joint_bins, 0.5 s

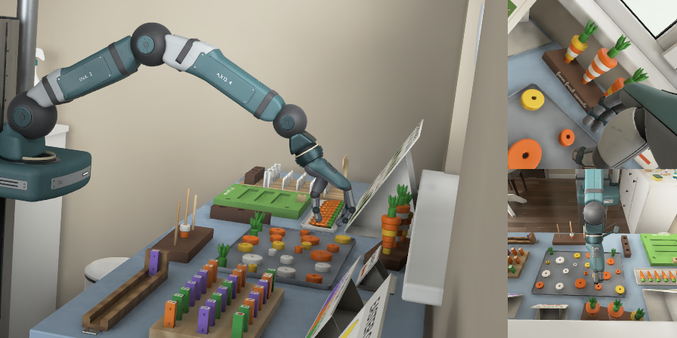R joints -2 49 69 26 0, 780 42 80, -2 0 -100, 100 4 -2, 31, tips 15 24 124, 24 70 125, 7 70 125. Torso joints 487. Base. Camera 1016 -1806 515, -22 96 -18, 97 24 10

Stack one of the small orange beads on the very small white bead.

127 135 119 128 128 84 128 128 128 128 128 128 128 128 128 128 128 128 128
